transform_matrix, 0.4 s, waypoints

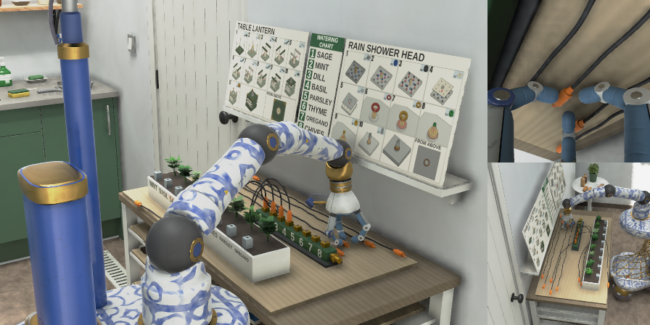R 658 174 870, 4 -15 -99, 99 13 2, 29, tips 0 -23 133, 19 11 133, -20 11 133. Base. Camera -423 -1028 1623, 50 81 -31, 85 -53 0
matrix: -0.124 0.992 0.039 0.658 0.980 0.129 -0.155 0.174 -0.159 0.019 -0.987 0.870; gripper: 0.029; thumb: 0.000 -0.023 0.133; index: 0.019 0.011 0.133; middle: -0.020 0.011 0.133
base: 0.000 0.000 0.000

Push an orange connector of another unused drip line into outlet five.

matrix: -0.123 0.991 0.042 0.658 0.979 0.128 -0.156 0.174 -0.160 0.022 -0.987 0.862; index: 0.020 0.011 0.133
